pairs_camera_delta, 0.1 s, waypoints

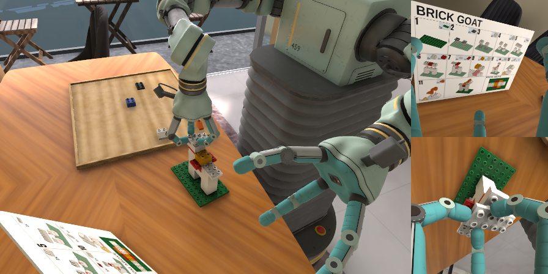R -33 9 694, -4 76 65, 84 -33 44, 29, tips 0 -20 130, 22 10 133, -22 10 132. L 88 101 343, -84 53 -8, -50 -83 -23, 142, tips 0 82 147, 71 -41 147, -71 -41 147. Base. Camera 1345, 4 -76 -65

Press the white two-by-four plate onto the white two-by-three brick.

R: position x=+0 y=+0 z=+0 rotation rx=-0.1 ry=-0.1 rz=+0.0 grip=-15 thumb thumb_x=+0 thumb_y=+0 thumb_z=+0 index index_x=-9 index_y=-2 index_z=-5 middle middle_x=+9 middle_y=-2 middle_z=-4 | L: position x=+0 y=+0 z=+0 | base forward=+0 left=+1 turn_left=+0.0
